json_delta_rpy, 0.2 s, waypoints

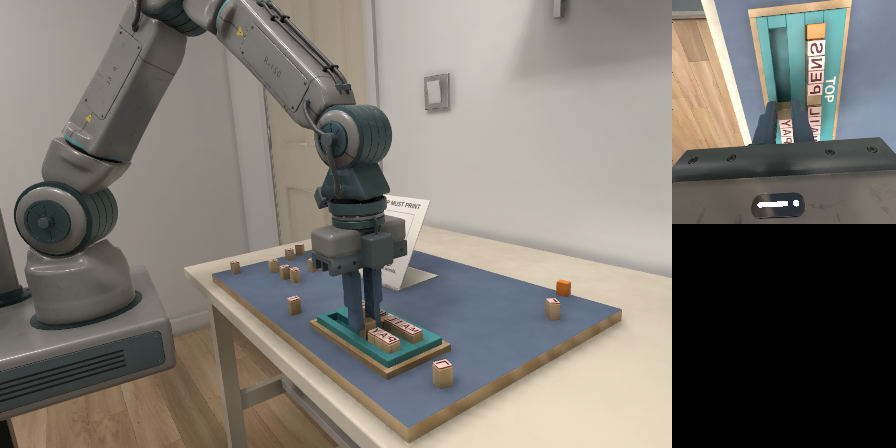R 374 -369 61, 1 1 -100, 100 7 1, 16. Base. Camera 109 -812 299, 46 86 -22, 87 -48 -7

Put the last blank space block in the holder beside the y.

{"arm": {"position": {"x": 0.5, "y": -1.9, "z": -5.5}, "grip": 0.00}, "base": {"forward": 0.2, "left": 0.0, "turn_left": 0.0}}
